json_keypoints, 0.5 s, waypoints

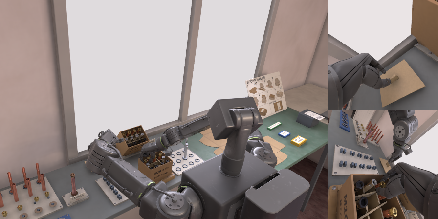R 532 -23 91, 12 12 -99, 69 70 17, 6, tips 13 26 104, 14 51 105, 6 38 52, -8 35 47, -18 35 43. L 724 125 64, 10 0 -99, -99 -10 -10, 9, tips 13 -24 105, 13 -54 106, 6 -36 63, -8 -34 56, -18 -33 50. Base. Camera -349 621 952, 68 -57 -46, -61 -79 8
{"right": {"points": [518.4, -37.9, 209.7, 523.4, -32.3, 89.2, 541.2, -14.3, 93.5], "thumb": [13.1, 26.1, 104.1], "index": [14.0, 50.9, 104.9], "middle": [5.7, 38.0, 52.4], "ring": [-8.1, 35.0, 47.1], "little": [-18.3, 35.1, 42.9]}, "left": {"points": [712.0, 124.7, 183.4, 709.9, 123.7, 62.6, 738.1, 126.4, 65.5], "thumb": [12.6, -24.1, 104.6], "index": [12.7, -54.0, 105.6], "middle": [5.6, -36.4, 62.7], "ring": [-8.2, -34.0, 55.8], "little": [-18.0, -32.8, 50.5]}, "base": [0.0, 0.0, 0.000]}

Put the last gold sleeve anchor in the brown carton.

{"right": {"points": [521.3, -34.5, 235.1, 525.1, -30.2, 114.4, 545.1, -10.0, 119.2], "thumb": [13.2, 24.6, 104.0], "index": [13.6, 55.6, 105.7], "middle": [5.7, 37.5, 52.8], "ring": [-8.2, 34.7, 46.9], "little": [-17.9, 34.3, 43.5]}, "left": {"points": [712.3, 124.9, 183.2, 710.1, 123.9, 62.4, 738.4, 126.7, 65.2], "thumb": [12.5, -23.8, 104.9], "index": [12.3, -54.1, 105.8], "middle": [5.6, -36.5, 62.8], "ring": [-9.0, -34.0, 55.3], "little": [-17.8, -33.0, 50.8]}}
